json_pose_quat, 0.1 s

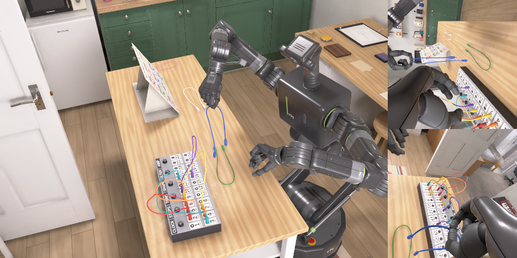R 481 -84 337, 0 5 -100, 84 55 3, 0, tips 17 39 107, 19 51 108, 7 45 63, -10 43 56, -22 42 51. L 514 226 270, 55 -32 -77, 50 87 0, 24, tips 15 -27 124, 24 -67 125, 6 -67 125, -9 -40 66, -21 -39 60. Base. Camera 1099 955 1213, -35 -70 -63, -87 49 -6
{"right": {"position": [0.481, -0.084, 0.337], "rotation": [0.011, -0.476, -0.879, -0.025], "gripper": 0.000, "thumb": [0.017, 0.039, 0.107], "index": [0.019, 0.051, 0.108], "middle": [0.007, 0.045, 0.063], "ring": [-0.010, 0.043, 0.056], "little": [-0.022, 0.042, 0.051]}, "left": {"position": [0.514, 0.226, 0.270], "rotation": [0.330, 0.244, 0.908, -0.089], "gripper": 0.024, "thumb": [0.015, -0.027, 0.124], "index": [0.024, -0.067, 0.125], "middle": [0.006, -0.067, 0.125], "ring": [-0.009, -0.040, 0.066], "little": [-0.021, -0.039, 0.060]}, "base": [0.000, 0.000, 0.000]}

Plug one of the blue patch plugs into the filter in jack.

{"right": {"position": [0.484, -0.086, 0.337], "rotation": [0.007, -0.547, -0.837, -0.021], "thumb": [0.021, 0.061, 0.092], "index": [0.024, 0.032, 0.092], "ring": [-0.011, 0.042, 0.056], "little": [-0.021, 0.042, 0.051]}, "left": {"position": [0.514, 0.227, 0.270], "rotation": [0.330, 0.244, 0.908, -0.090], "thumb": [0.015, -0.026, 0.124], "index": [0.024, -0.066, 0.125], "middle": [0.006, -0.066, 0.125]}}
